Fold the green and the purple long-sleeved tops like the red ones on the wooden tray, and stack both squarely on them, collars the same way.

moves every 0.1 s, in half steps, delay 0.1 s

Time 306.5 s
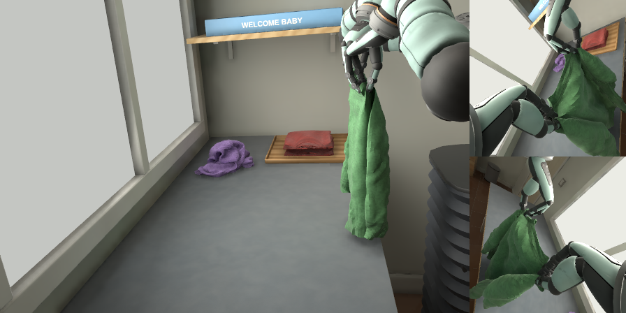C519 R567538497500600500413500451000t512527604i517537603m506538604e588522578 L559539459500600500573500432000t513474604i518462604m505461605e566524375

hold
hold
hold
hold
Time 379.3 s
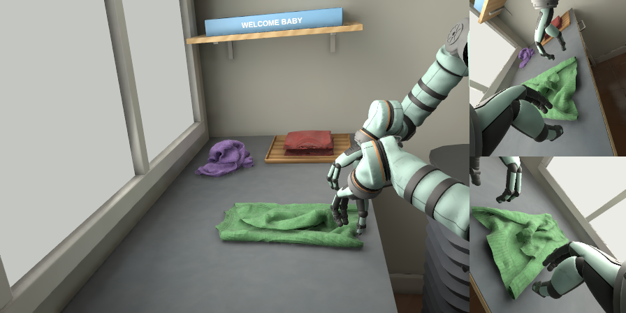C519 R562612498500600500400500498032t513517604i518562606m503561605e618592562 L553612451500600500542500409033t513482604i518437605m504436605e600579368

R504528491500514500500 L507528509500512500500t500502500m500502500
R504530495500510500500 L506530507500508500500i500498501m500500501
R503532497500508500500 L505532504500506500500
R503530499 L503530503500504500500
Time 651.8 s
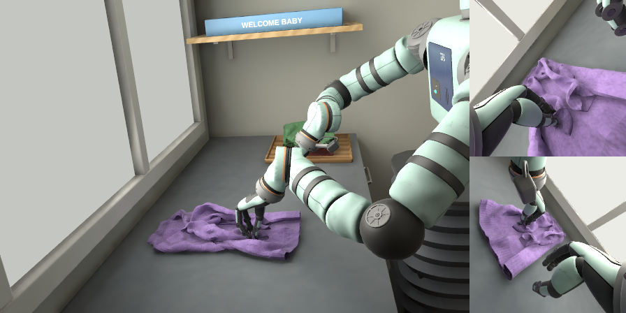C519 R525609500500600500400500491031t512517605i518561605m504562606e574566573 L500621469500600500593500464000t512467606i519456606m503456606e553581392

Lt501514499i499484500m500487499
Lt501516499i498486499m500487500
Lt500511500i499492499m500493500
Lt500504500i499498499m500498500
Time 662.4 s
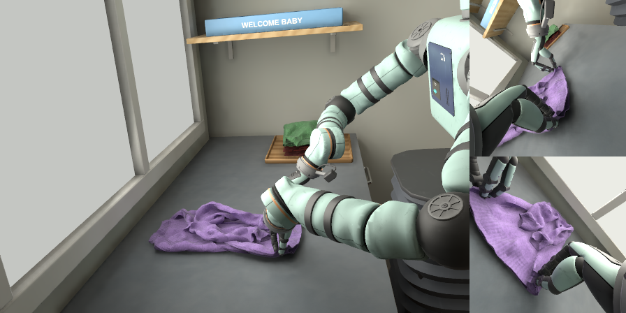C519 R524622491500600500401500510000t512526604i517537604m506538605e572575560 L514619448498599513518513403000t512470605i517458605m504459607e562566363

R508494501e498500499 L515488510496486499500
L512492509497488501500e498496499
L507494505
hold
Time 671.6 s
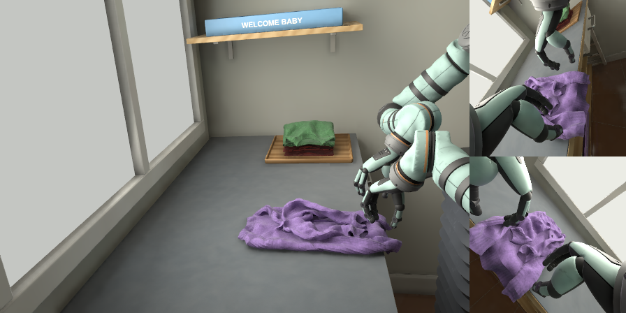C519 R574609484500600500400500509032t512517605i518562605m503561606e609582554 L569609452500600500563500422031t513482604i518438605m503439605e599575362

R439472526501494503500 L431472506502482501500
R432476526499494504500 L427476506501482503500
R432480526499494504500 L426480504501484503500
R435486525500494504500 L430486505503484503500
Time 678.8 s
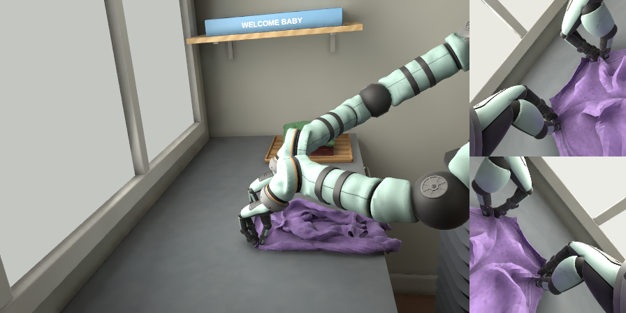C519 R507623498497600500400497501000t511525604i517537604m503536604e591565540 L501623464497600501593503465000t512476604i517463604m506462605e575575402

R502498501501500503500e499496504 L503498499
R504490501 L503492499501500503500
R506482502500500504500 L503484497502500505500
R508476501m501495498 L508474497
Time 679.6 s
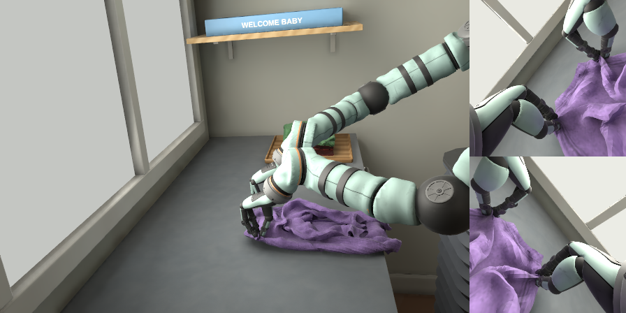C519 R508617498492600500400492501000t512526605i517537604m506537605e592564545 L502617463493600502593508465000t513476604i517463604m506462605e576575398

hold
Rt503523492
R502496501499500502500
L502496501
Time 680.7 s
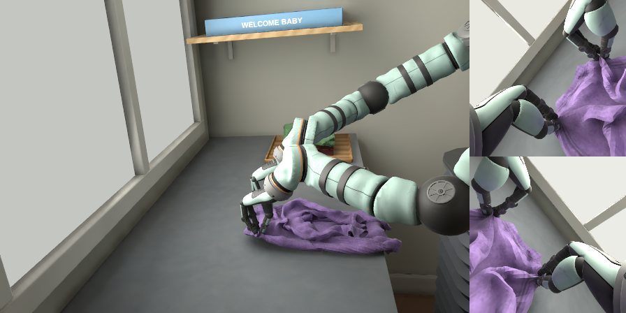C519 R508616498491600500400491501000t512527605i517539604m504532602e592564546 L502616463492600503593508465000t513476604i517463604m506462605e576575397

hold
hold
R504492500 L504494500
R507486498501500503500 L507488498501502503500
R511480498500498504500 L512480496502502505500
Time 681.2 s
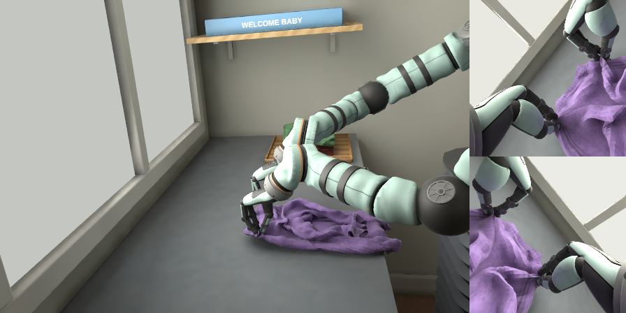C519 R508615498491600500400491501000t512527605i517539604m504532602e592564547 L502615463492600503593508465000t513476604i517463604m506462605e576575397

R519472496499498508500 L517472496503502508500
R525464497500498511500 L522462493503504510500
R531460492500496511500e508498529 L528458494505504510500
R535458492499494513500e512498530 L533458491506504513500
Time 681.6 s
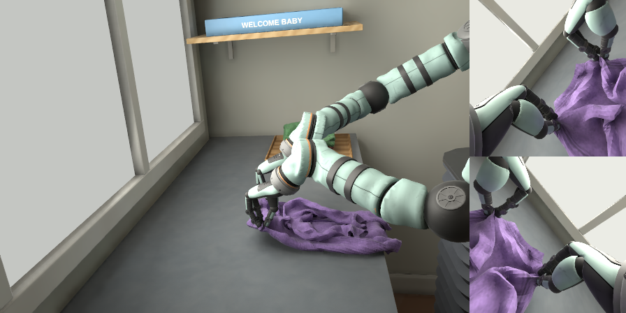C519 R511610497485599500401485500000t512527605i517539604m504532602e594565551 L505610462487599505592514463000t513475604i517463604m506462605e578576392

R540458492499496515500e515506527 L538460491506504513500
R547460490499496515500e518510526 L545460489506504513500
R549464489501496515500e519512522 L549464489506504513500
R551470489501498513500e519514518 L551468489506504513500
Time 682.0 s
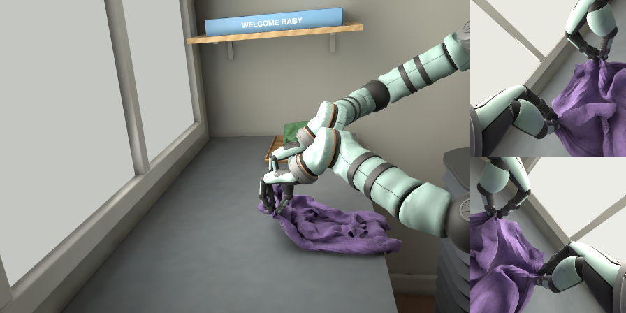C519 R520601495475597499403475496000t512528605i517539604m504532602e597566558 L513601460477597510589525461000t513475604i518463604m506462605e582578384

R553474490499498513500 L554472488506502513500
R556478489499498513500 L554476488506502513500
R556480489499498515500 L556480489506504513500
R558486488499496515500 L558486488507504511500e538510467
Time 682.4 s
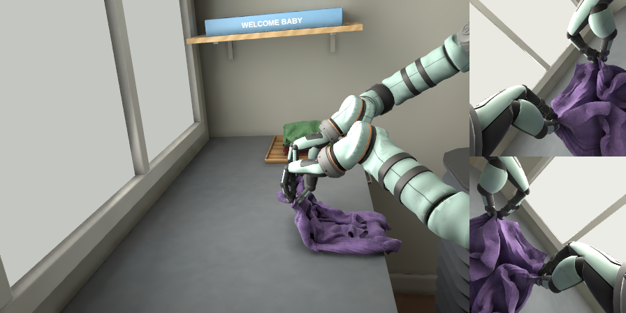C519 R531595493465593498407464495000t512528605i517539604m504532602e602570562 L524595458467593515585536460000t513475604i518463604m506462605e590581377

R560492489499496513500 L558492488507502511500e542510469
R558496488499498513500 L558498488506502513500
R558502488499498515500e528524504 L560500489506504513500
R559504486499496515500e528522506 L559504486506504513500
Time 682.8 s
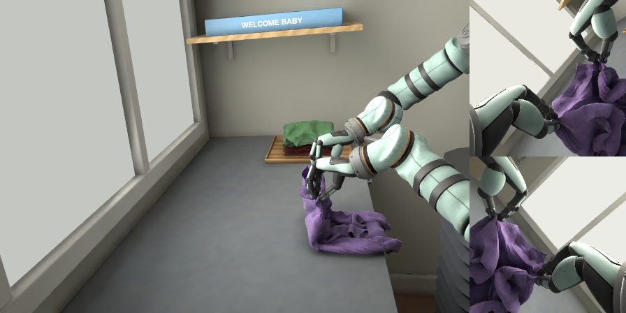C519 R543593490455589496411455493000t512528605i517539604m504532602e609576563 L536593455459589520580546461000t513475604i518463604m506462605e600584370

R558508488499496515500e530524505 L559508486508502514500
R557516490499498515500e533526504 L556514487508502514500
R556522489498498516500 L554522488508504514500
R551528489498496516500 L549528489508504514500
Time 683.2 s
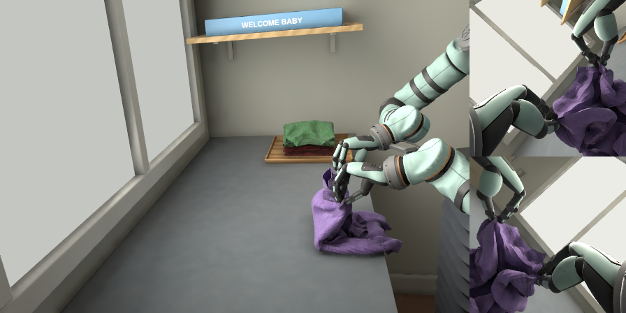C519 R555596487445583494417445492000t512528605i517539604m504532602e616582565 L549596452451583526574556462000t513475604i518463604m506462605e615587364

R548534491498496516500 L547532490507504515500
R544540491498496516500e528516504 L542538490509504516500
R537544493498496516500i498486493e523512502 L538544491509502516500
R527546495498496516500e520512499 L528546494507502515500
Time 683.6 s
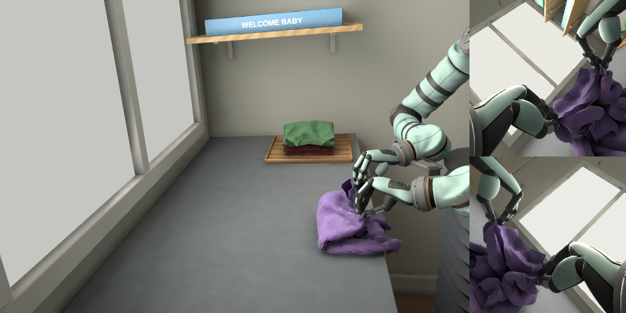C519 R566603485435575491425434491000t512528605i517539604m504532602e624587565 L558603450442575532566566463000t513475604i518463604m506462605e634589362

R519544496499498515500e517512496 L519544494508504514500
R512538496498498512500e511510493 L512538496507504511500e565518538
R509530499498498510500 L507530498505502508500e556518543
R504520500500498506500 L504520500502500507500
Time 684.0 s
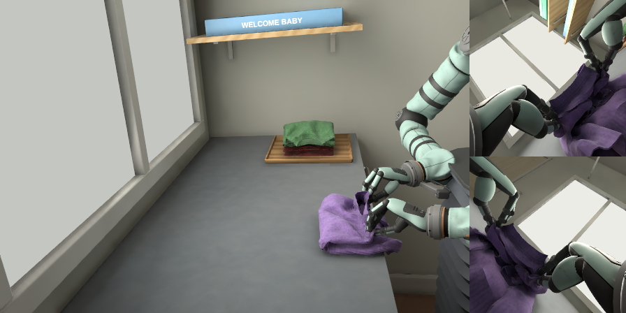C519 R570613484427567489434426490000t512528604i518539604m504533602e627589565 L563613449436567538558574466000t513475604i518463604m506462605e651592368

R502512501 L503512499500500504500
R502504501499500502500 L503504499
hold
hold
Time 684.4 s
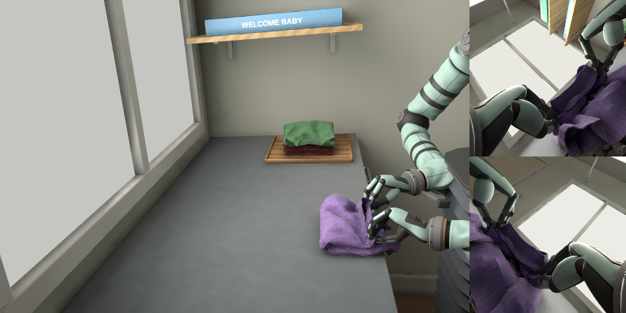C519 R570617484425564488436424490000t512528604i518539604m504533602e628590564 L563617449434565539555576467000t513475604i518463604m506462605e658595375

hold
hold
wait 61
R504498501499500502500 L504498500501500503500e506500502
R508500501500500504500 L507500498e509498504
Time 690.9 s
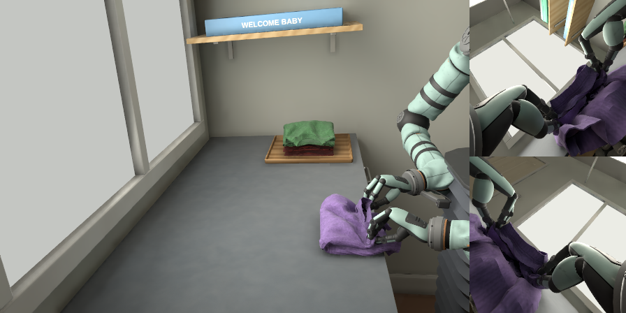C519 R570616484424564488436424490000t512528604i518539604m504533602e628590564 L563616449434564539555576467000t513475604i518463604m506462605e658595375

R512504502500500504500 L510504497501500503500e503496497
R512506502499500504500 L511506498502500505500e496494488
R512506502499500504500 L511506498
R511506500500500504500 L509506499501500503500
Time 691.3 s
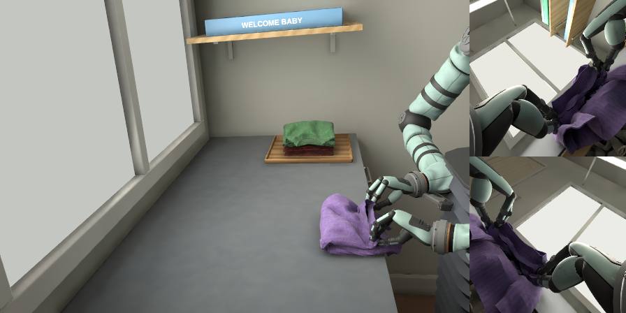C519 R572618484423562488439422491000t512528604i518539604m504533602e630591564 L565618449433562540553578468000t513475604i518463604m506462605e659594374

R508506501 L509506499501500503500
R506506502499500502500 L507504498501500503500
R504502501
hold
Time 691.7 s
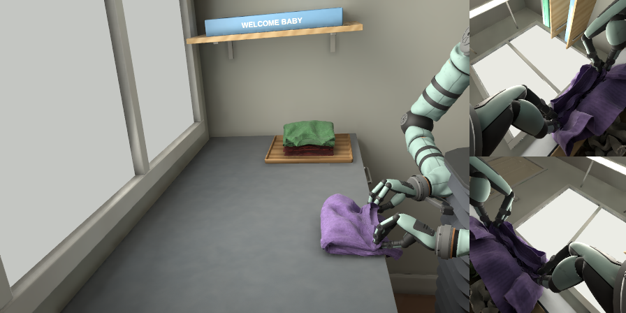C519 R573619484421560488440420491000t512528604i518539604m504533602e631591564 L566619448431560541552580469000t513475604i518463604m506462605e657593371

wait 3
Ri498487493m500499500 Lt502479493i498511494
Rt502513495i499495497m499506502 Lt501485496i499503498m498501498
Rt501500499i500511502m499517503 Lt500497499i500487502m497488500
Rt501492500i500518501m499524503 Lt500505500i500481501m499483500
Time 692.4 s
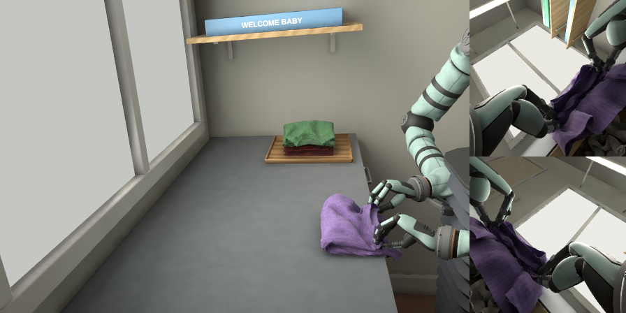C519 R573620484421560488441420491000t512529604i518540605m504534603e631592564 L566620448431560541552580469000t513474604i518462604m506461605e656593371

Rt501489501i500518500m500517501 Lt500508501i500480501m498485500
Rm501512500 Lt500508501i500487500m499488500
Rt500496500i500505499 Li500495500m499494500
Rt500498500i500501500
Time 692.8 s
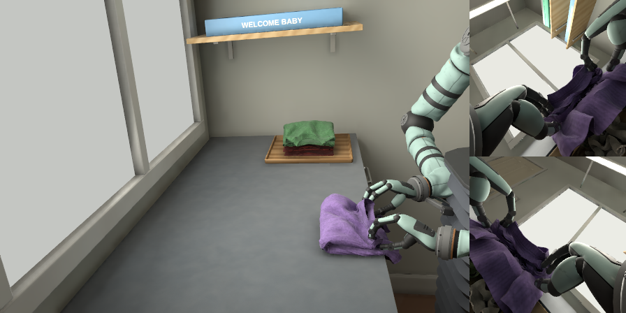C519 R573620484421560488441420491023t512521604i518558605m503555605e631592564 L566620448431560541552580469023t513479605i518442605m503444605e657593371

Li500501500
hold
Ri500499500
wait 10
Rt500498501
hold
R504496501
R506494500501500498500 L505494498
R508492501t501499500 L508492497499500497500
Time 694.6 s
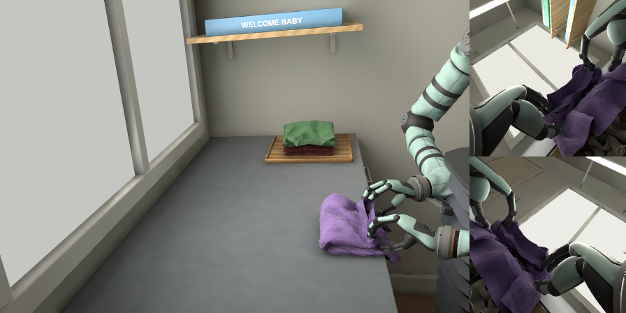C519 R574619484421560487440420491026t513520605i518558605m504558605e631592564 L566620448431560541552580469026t513480605i518442605m503441605e657593371

R512490502501500498500 L510490495
R514488503500500496500 L511486493499500497500
R511486504500500496500t500501499 L511486493497500497500
R510486502501500496500 L508488495497500497500
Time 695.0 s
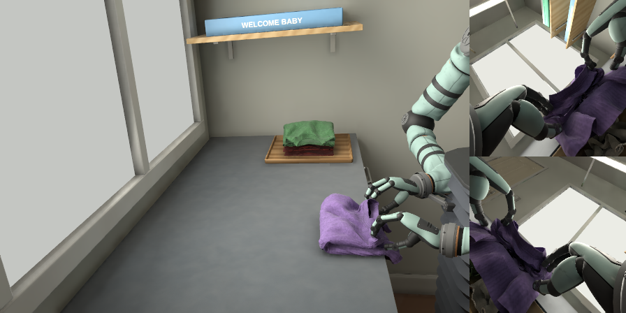C519 R576618485423562488438422490027t513519605i518558605m504558605e632591565 L568618447433562540553578468026t513480605i518442605m503441605e660592371

R510490502 L508490495499500497500
R507492503501500498500 L506492496
hold
hold
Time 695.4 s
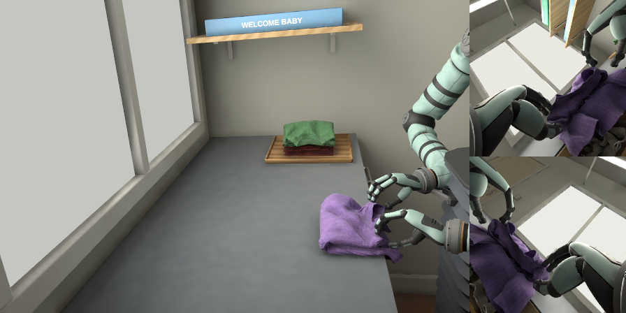C519 R578616485424564488437423490026t513520604i518558605m504558605e633591566 L570616446434564539555577467026t513480605i518442605m503441605e665591373

L502496501
hold
hold
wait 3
B497500500
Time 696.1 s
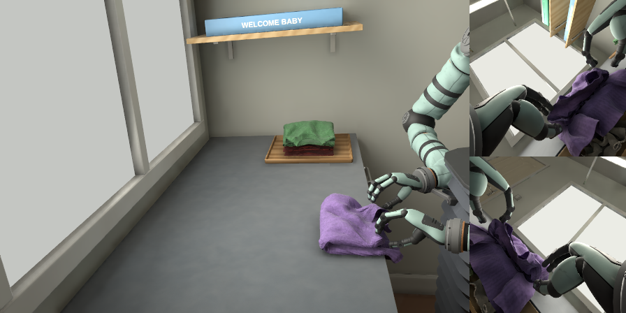C519 R577616485424564488436424490026t513520604i518558605m504558605e633591566 L570616446434564539555577467026t513480605i518442605m503441605e665591373

B487500500
B473501500
R511494498 B459501500
B450501501
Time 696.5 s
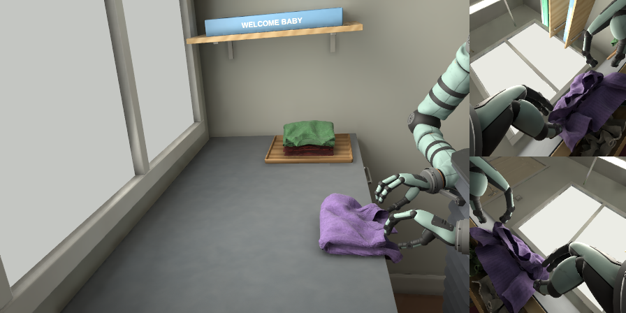C519 R584617484425565488436424490026t513520604i518558605m504558605e639591565 L577617444434564539555577467026t513480605i518442605m503441605e671591372

B447501501
B451501500
B460500500
L490502503499500497500 B474500500
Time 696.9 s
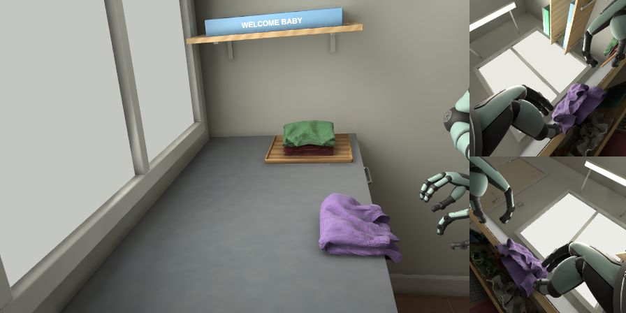C519 R609616478424564488437423490026t513520604i518558605m504558605e661591560 L601616439433563539554577467026t513480605i518442605m503441605e693591367

L490502503 B489500500
hold
hold
hold
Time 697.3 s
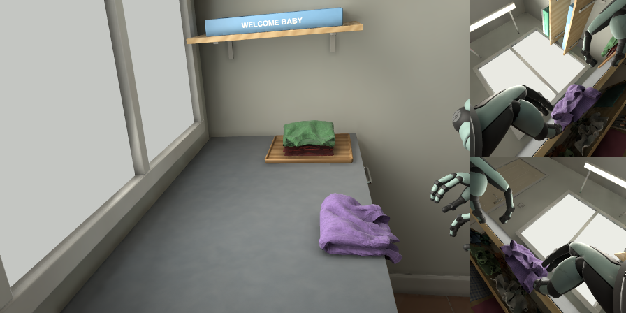C519 R612616478425564488436424490026t513520604i518558605m504558605e667591559 L604616438434564539555576467026t513480605i518442605m503441605e700592367

hold
hold
R502498501499500502500t499493500i500507500m500507500 L502498501t500505500i500494500m500495500
R496502500499502504500t499488500i500512500m500512500 L495502502501498503500t500511500i500489500m500489500
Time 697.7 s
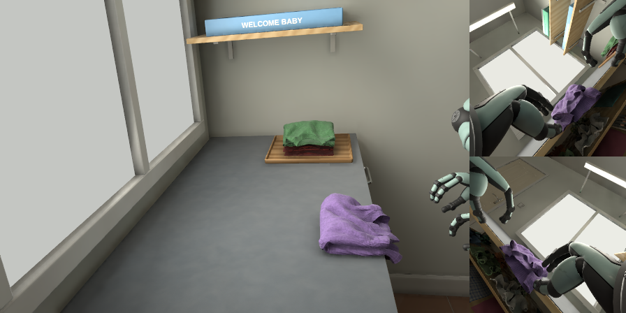C519 R612616478424564488437423490026t513520604i518559605m504559605e667591559 L604616438434564539555577467027t513480605i518441605m503441605e700591367

R489504500500504506500t500483500i500517500m500517500 L490504505504498506500t500516500i500484500m500484500
R485506499499504508500t500482500i500518500m500518500 L487504506505498508500t500518500i500482500m500482500
R484508498498506510500t500481499i500518499m500518500 L485506507505496510500t500519499i500482499m500482500
R481508499499506513500t500485499i500513499m500515500 L483506511507496511500t500516498i500488499m500485500
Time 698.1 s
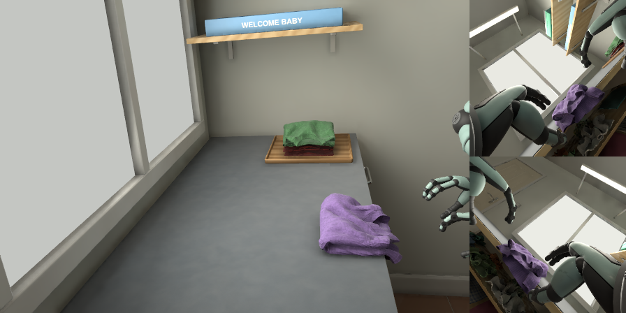C519 R609618478421560490440420492064t513502604i518578606m504578605e667592557 L601618439430560540552580470062t513498605i518422606m503423605e694592364

R478508500499506513500i500508499m500509500 L481506510507496511500i500491499
R478508500498506512500 L481506510505496510500
R478508500498506510500 L481506510505496508500
R478508502500506511500 L479506509505496508500
